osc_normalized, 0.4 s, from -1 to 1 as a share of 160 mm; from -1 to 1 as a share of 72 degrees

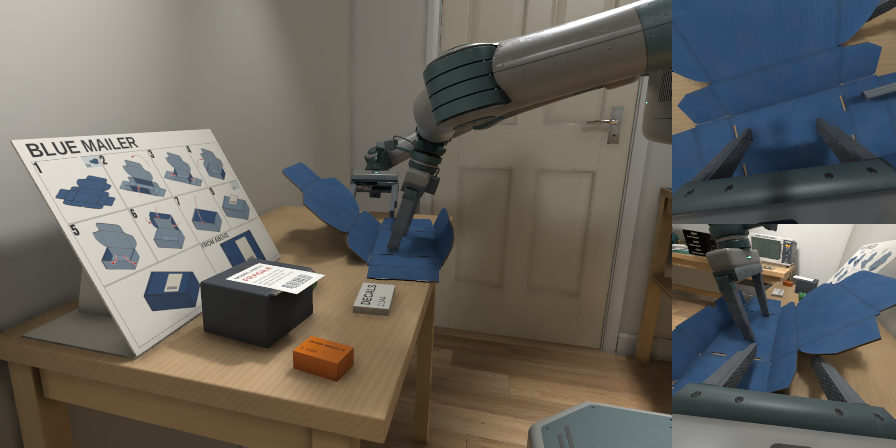R 711 -95 807, -13 90 -42, 99 14 0, 99. L 613 33 777, 28 0 -96, 1 -100 0, 118. Base. Camera 441 1036 1055, 30 -92 -24, -95 -31 0

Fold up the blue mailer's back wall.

[-0.025, 0.167, -0.075, 0.000, 0.000, 0.000, -0.55, 0.000, 0.000, 0.000, 0.000, 0.000, 0.000, -0.85, 0.000, 0.000, 0.000]
